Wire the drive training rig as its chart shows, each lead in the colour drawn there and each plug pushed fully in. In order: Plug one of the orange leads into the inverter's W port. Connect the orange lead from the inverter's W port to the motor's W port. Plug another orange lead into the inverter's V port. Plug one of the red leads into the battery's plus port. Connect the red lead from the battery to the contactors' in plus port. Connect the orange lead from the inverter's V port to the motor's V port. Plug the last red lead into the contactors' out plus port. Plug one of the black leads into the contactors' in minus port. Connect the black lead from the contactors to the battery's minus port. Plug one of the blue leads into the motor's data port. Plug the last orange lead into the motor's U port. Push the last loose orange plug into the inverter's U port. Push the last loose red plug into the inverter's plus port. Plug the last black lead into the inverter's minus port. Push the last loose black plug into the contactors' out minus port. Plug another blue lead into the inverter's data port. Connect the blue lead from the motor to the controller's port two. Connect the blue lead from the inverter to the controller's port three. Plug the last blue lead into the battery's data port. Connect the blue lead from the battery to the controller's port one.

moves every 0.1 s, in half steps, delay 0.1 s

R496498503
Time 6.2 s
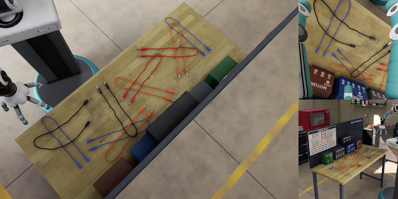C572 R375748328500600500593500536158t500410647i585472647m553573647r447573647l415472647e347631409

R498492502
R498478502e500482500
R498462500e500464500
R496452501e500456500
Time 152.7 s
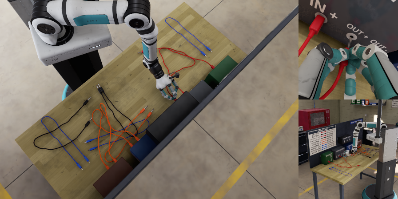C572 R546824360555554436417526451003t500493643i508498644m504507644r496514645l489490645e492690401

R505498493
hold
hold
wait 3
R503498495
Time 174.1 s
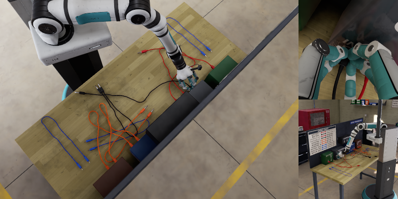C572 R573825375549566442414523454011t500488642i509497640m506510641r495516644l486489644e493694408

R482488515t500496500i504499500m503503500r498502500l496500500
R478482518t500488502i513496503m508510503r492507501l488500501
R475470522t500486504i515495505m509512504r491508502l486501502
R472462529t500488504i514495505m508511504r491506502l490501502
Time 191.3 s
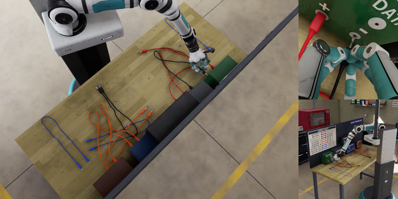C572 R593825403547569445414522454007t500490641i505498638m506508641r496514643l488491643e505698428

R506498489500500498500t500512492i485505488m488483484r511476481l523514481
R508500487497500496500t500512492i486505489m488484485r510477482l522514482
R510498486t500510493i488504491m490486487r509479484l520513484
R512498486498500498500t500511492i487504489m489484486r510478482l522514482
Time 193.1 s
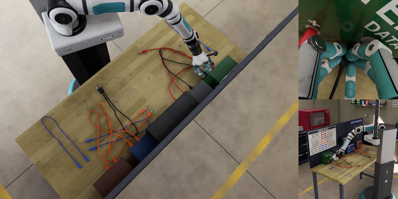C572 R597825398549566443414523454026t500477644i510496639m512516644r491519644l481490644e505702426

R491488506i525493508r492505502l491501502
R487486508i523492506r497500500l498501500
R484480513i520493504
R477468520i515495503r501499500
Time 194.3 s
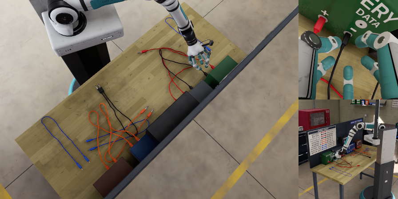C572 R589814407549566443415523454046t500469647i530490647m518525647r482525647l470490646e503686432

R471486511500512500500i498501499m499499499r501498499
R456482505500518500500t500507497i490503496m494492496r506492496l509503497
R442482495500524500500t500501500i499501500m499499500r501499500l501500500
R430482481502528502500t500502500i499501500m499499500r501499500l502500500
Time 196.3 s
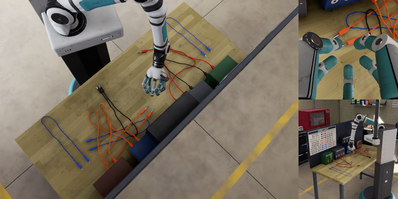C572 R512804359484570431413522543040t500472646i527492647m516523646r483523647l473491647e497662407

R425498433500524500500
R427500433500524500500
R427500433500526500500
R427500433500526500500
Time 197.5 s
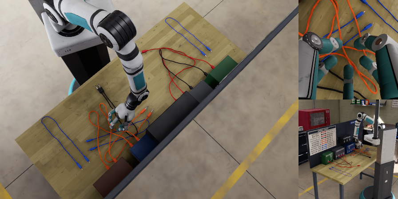C572 R463807313449572454452521585040t500472646i527492647m516523646r483523647l473491647e477663362

R431512432500526498500
R431516432500526498500
R433520434500528498500
R435524435500530500500
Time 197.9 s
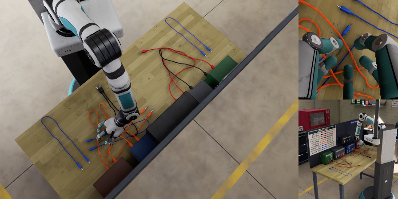C572 R448811298441573466472521594040t500472646i527492647m516523646r483523647l473491647e466667349

R440528439500530500500
R449532449500528498500
R462534462500524498500
R476534477500520498500
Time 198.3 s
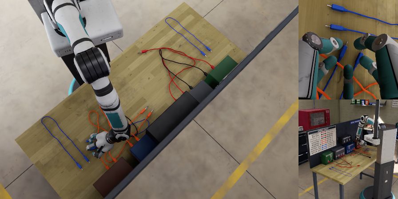C572 R436818286436574480494521598040t500472646i527492647m516523646r483523647l473491647e457678338

R488528490500514498500
R493516497
hold
R498498500500500500500
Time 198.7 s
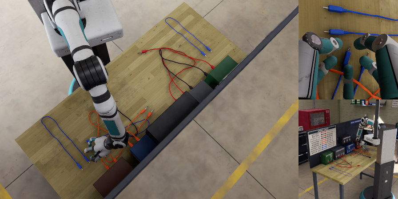C572 R434823283435574486502520598040t500472646i527492647m516523646r483523647l473491647e454686335

hold
hold
R492506511498506500500
R483514523498512500500
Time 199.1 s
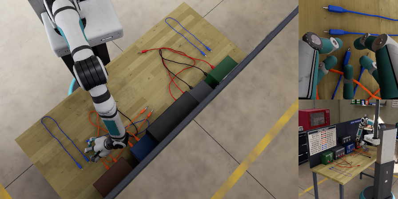C572 R434823283434574486503521598040t500472646i527492647m516523646r483523647l473491647e454686335

R481522523500514500500
R485526519500512500500
R492526511
R495522505500502498500
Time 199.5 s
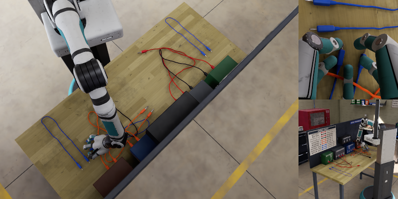C572 R431828288433574492512521597040t500472646i527492647m516523646r483523647l473491647e454690334

R498518500
R496514503500500500500
hold
R494506503t500501500i498500500m499499500r499500501l501501500
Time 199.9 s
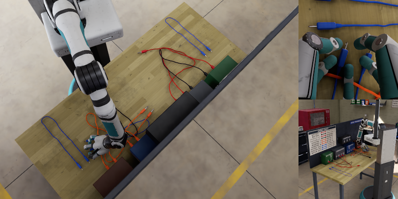C572 R431831288434575492513521597039t500472646i527492647m516523646r486521646l474490646e454693334

Rt500505500i494502500m497496500r501497501l504503500
Rt500508500i491503500m495493500r503494501l507504500
R494504503t500510500i490503500m494491500r504492501l509505500
Rt500511500i489503499m493491500r505491500l511505500
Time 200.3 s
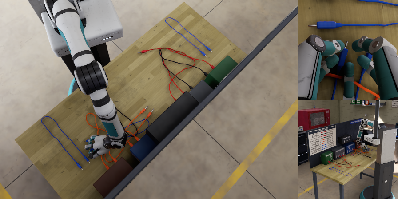C572 R431832288434575492513521597028t500478647i521493647m513518647r489518647l479491647e454693334

Ri494502499m497495500r502494500l508504500
Rt500505500i494502499m497495499r499498499l499501499
Rt500502499i496501498m497496498r502493497l506504497
Rt500509495i487504492m491488492r508484491l516508491
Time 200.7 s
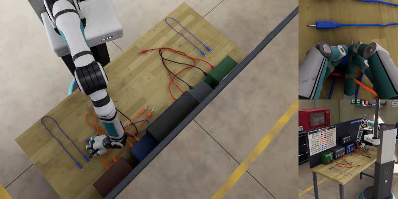C572 R431832288434574492513521597013t500487647i512496646m508511647r492515647l484492647e454694334

Rt500516490i477507484m486481484r514476483l526511483
Rt500520485i472509477m483477477r517471475l531514475
Rt500519487i474509479m484478479l529514476
Rm485479480
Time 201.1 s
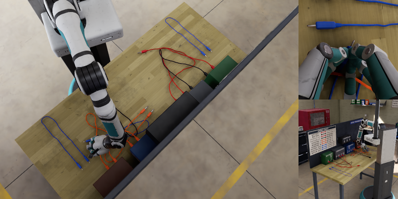C572 R431832288434574492512521597004t500491644i508497644m505507644r496513646l489493646e454694334

Rt500512492i481506486m489484487r511477484l522512484
Rt500511493i483506488m490486488r510479485l520511485
hold
R498494500
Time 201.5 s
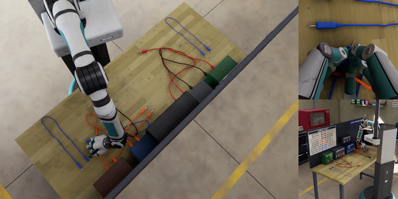C572 R431832288434574492512521597005t500491644i508497644m505507644r496513646l489493646e454694334

R498490500r511479485
Rt500504496i491503493m495492493r506486490l512508490
R496496503t500491500i506498499m504506499r496500497l497502497
Rt500482502i517495502m511515502r489509500l486499500
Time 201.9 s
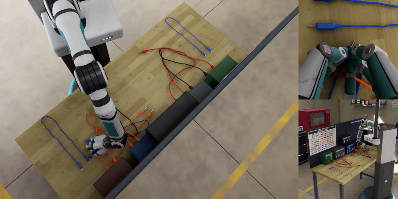C572 R431831288434574492512521597006t500490644i509497644m505507643r496514646l488493646e454693334

R498498500t500483503i518495503m511515504r488510501l484499501
Rr488510502l485498502
Rr491507502l489498502
Rr493506501l492498501
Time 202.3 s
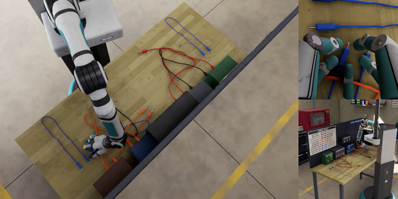C572 R430831288434574492512521597038t500472647i526492646m516522646r484522646l474492646e454692334

Rl494498501
Rl496497501
Rr498505501
Rr498505502l498497501
hold
R498502502500502500500r499505502l499498501
R496504503501510496500l500498501
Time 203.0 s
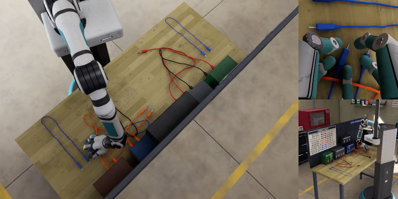C572 R430831288434575492513521597041t500471647i527491646m517523647r481523646l470491647e453692334

R494506503501518494500r499505502
R492508503501524492500r499505502l499499501
R492508503501522492500r498504502l499499501
R492508503501514496500
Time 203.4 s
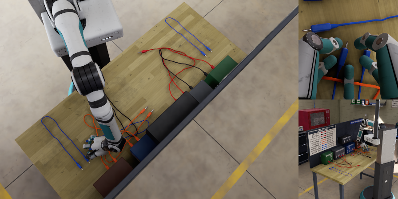C572 R430832288438578502527519594041t500471647i527491646m517523647r485524646l474490646e451693333

Rt500504500i497501500m498497500r499498501l501501501
R494506503t500507500i494502500m496494500r501494500l505503500
Rt500510500i491503500m494492500r503491500l507504500
Rt500511500i489503500m493491500r504490500l509505500
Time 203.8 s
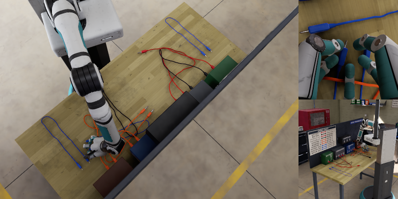C572 R430832288439579505531518593032t500477647i524492647m514519647r488521646l478491646e450693332

Rt500511500i489504500m493491500r505490501l510504501
Rt500506500i495502500m496495499r502495500l498500500
Rt500504499i495502499m497496499r502493499
Rt500505498i494502497m496494497r503491496l508505496
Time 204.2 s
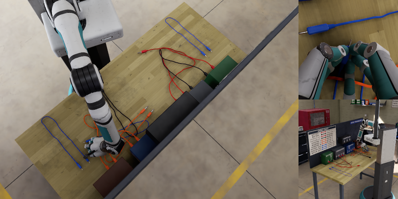C572 R429833289438579505531518593012t500488647i514496647m508511647r492515648l483492647e450694332

Rt500510494i486504492m492488492r508485491l518508492
Rt500513492i482506488m489484488r511481486l523510488
Rt500510494i485505490m491487490r509482488
Rt500508495i486504491m492489491r507483489l517509489
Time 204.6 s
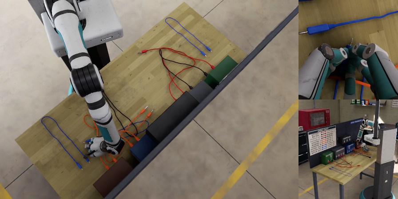C572 R429833289438579505531519593003t500492645i510497645m504506645r495513647l488493646e450694332

Ri487504492m493490492r506484490l516509490
Rt500507496l515509491
Ri488504493m494491493r506485491
R498496500498498500500l514508491
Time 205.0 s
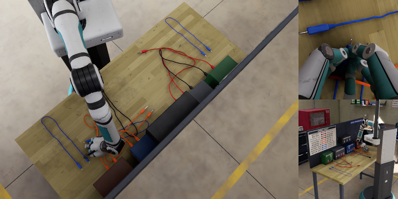C572 R429833289438579505531519593003t500492645i510497645m504506644r495514647l488493647e450694332

R498492502500494500500t500506496i489504493r505485491
R498486502500490500500m494492494r505486492l513508492
R498482502500486500500t500506497i490503494
R502480502500480500500
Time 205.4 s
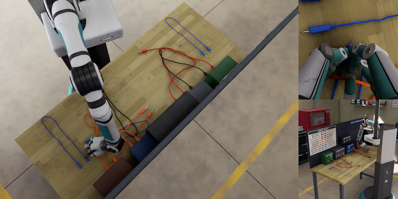C572 R429831289438578501525519595004t500492645i510497645m504506644r495514647l488493647e450692332

R504478501500476500500
R504476501500472500500
R506474501500468500500t500505497m495493495r504487493l512508493
R509476503500464500500i491503495m496494496l511507493
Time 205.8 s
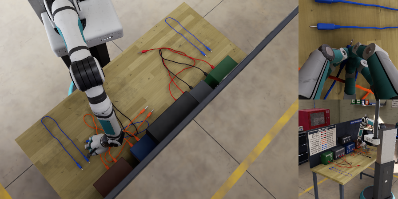C572 R431826288439578489506519598004t500492645i510497645m504506644r495514647l487492647e452685334

R509478503500464500500t500504497i492503495r504488493
R508478501500464500500t500504498i492503496m496495496r503488494l510507494
R508480501500464500500r503489494
R508482501500466498500i491503495m496494496r504488493l511508493
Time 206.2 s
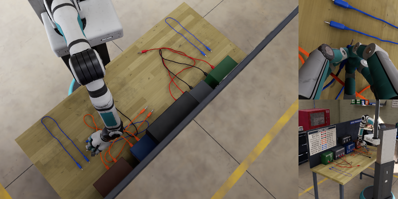C572 R433821288444578472479519596004t500492645i511497646m504506645r495514647l487492647e453677337

R510482500500466498500r504488494
R510482500500464500500i492502495m497495497l510507494
R510484500500464500500i493502496r503489495
R510484498500466500500t500503498m497496497l509507495
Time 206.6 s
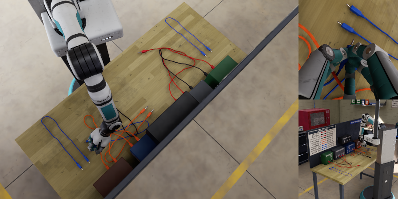C572 R436818287454578458454519587004t500492645i511497646m504506645r495514647l487492647e453671339

R510484498500466500500r503490495
R510484498500464500500i494502497m498496498l508507495
R510486498500464498500
R510488498500466498500i493502496m497496497l509507494
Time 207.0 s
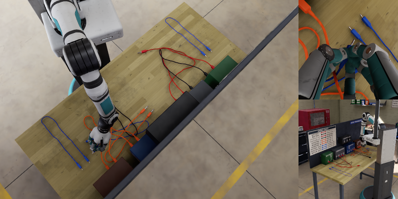C572 R440815286467578448432518571004t500492645i511497646m504506645r495514647l487492647e451667340

R510488498500466500500
R512488496500464500500
R512488496500464498500t500504497i491503495m496494496r504488493l511507493
R512490496500464498500t500506497i490503494m495493495r505486492l513508492
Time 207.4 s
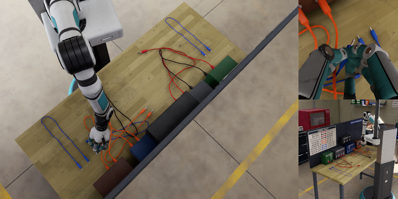C572 R443812285482579441416519550004t500492645i511497646m504506645r495514647l487492647e448663340

R512490496500464500500t500507496i488504493m494492494r506485491l514508491
R511490494500466500500t500508496i486504492m493490493r507484490l516509490
R513490494500466498500i487504492
R513492494500464498500t500507496m494491494r506485491l515509491
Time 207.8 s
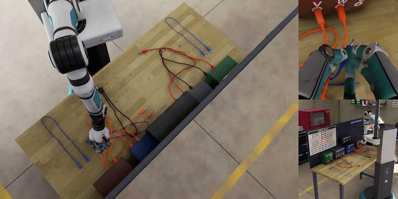C572 R447811284498578438405519526003t500492645i510497646m504506645r495514647l488492647e443661339

R513492494500464500500t500506497i489503494m495492495r506486492l513508492
R515494492500464500500t500505497i490503494m496493495r505487493l512508493
R515494490500464498500t500504498i492502495m497494496r504488494l511507494
R515496490500466498500t500503498i493502496m497496497r503489494l509507494
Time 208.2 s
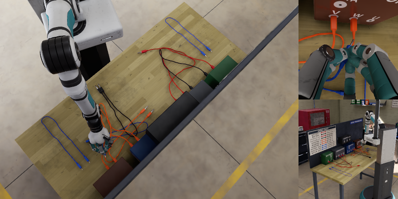C572 R451809282515578440402519500003t500492645i511497646m504506645r495514647l487492647e437660338

R516498487500466500500t500502499i494502497m498497498r502490495l508506495
R516500487500466500500t500501499i495501498r502491496l507506496
R514502488500470498500i495501497m499497498
R512504488500476498500m499498499
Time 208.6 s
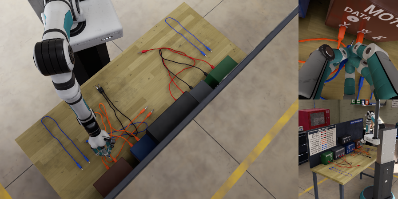C572 R455810279530578446405519475004t500491645i511496646m504506645r494514647l487492648e432661337

R511502490500482500500
R505500493500488500500t500504498i492502496m497496497r503489494l510507494
R502500498i491503495m497495496r504488493l511507493
hold
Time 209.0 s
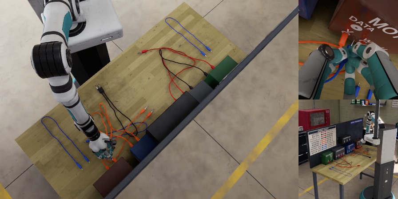C572 R457810277536578450409519464004t500492645i511496646m504506645r494514647l487492648e430663335

Rt500504498
Rt500505497m496494496l511508493
Ri490503494r505488493
hold
Rr505487493l512508493
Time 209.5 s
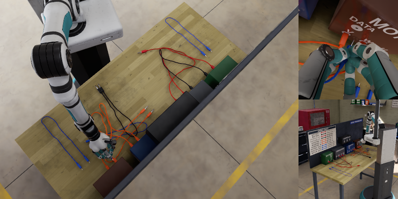C572 R457811277537578450409519464004t500492645i511497646m504506644r494514647l487492647e430663335

R498498502t500505497m495493495l512508492
Ri489503494
hold
hold
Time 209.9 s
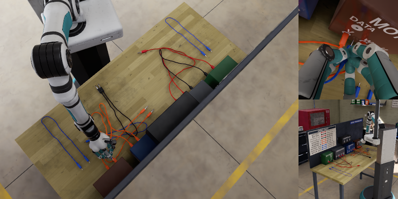C572 R457811277537578450409519464003t500492645i511497646m504506644r495514647l488492647e430663335

Rl513508492
R502498500500496500500
R505496495500492500500
R507496491500488500500
R508496489500488500500
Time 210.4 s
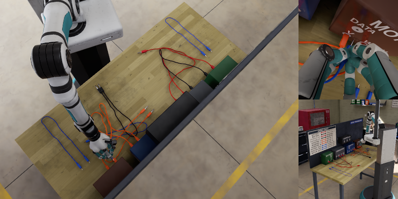C572 R458810276538578451410519461003t500492645i511497646m504506644r494514647l488492647e430663335

R509496491500490502500
R507496491l512508493
R507496491
R507498495i490503494
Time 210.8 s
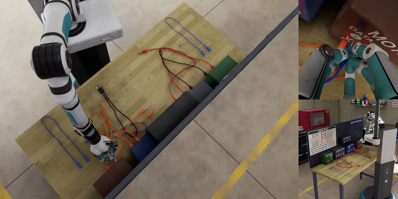C572 R460810274540579454413518455003t500492645i511497646m504506644r494514647l488492647e430664335

R505498495
R503498495
R503498495
Rm496493496
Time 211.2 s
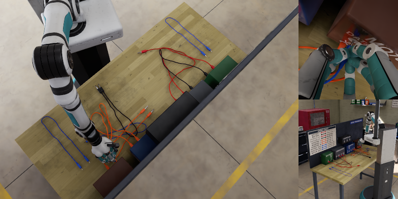C572 R462810273540579454413518455003t500492645i511497646m504506644r494514647l487492647e431664335

hold
hold
R504498497495500495500m496494496
R505498495490500489500l512508493
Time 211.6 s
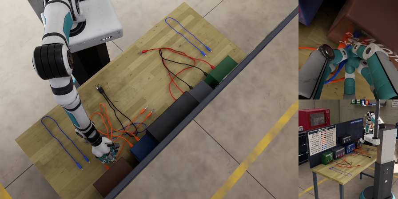C572 R462810272541578453413519455003t500492645i511497646m503506645r494514647l487492647e431664335

R505498493490500489500t500504498i491503495r505488493
R505498493490500489500m497494496l511508493
R509498491491500491500
R510498488491500493500i491502495
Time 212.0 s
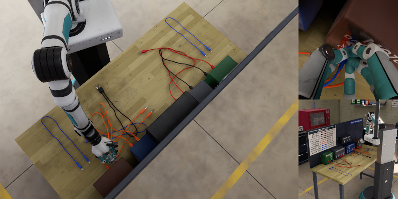C572 R463810272546572449414522454003t500492645i511497646m503506644r494514647l487492647e430667333

R512496488i492502495m498495497r505489494l511507494
R510498488t500503498l510507494
R509498491r504489494
hold
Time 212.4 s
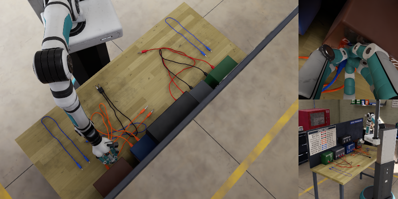C572 R464810270547570447414522453003t500492645i511497646m503506644r494514647l487492647e430669333

Rt500497501i500500501m503503502r500495499l503505499
Rr500494499
R507498493t500495501i503498501m505505502r498495499l501506499
R503498495t500492501i507497501m506506502r496497498l498505498
